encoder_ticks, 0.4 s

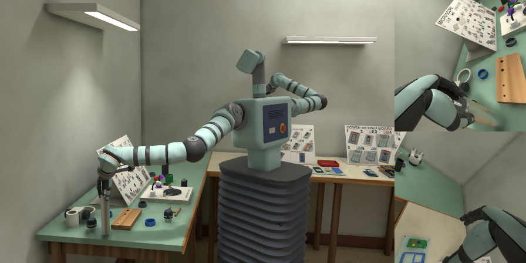R joints -49 82 81 119 128 -93 37, 302 -475 426, 0 0 -100, 100 6 0, 81, tips 13 -10 103, 18 89 104, 3 90 105. L joints -26 68 36 64 127 -79 -39, 239 717 159, 0 0 -100, -99 15 0, 24, tips 12 -21 105, 20 -57 105, 5 -57 105. Torso joints 278. Base. Camera -828 1377 631, 66 -73 -17, -74 -67 2
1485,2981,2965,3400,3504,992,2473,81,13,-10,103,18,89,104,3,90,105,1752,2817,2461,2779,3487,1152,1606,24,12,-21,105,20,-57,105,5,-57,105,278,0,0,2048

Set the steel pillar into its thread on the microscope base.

1485,2980,2964,3400,3503,993,2472,81,13,-10,103,18,89,104,3,90,105,1724,2840,2491,2796,3508,1134,1636,9,15,-47,95,18,-41,100,5,-44,100,278,0,0,2048
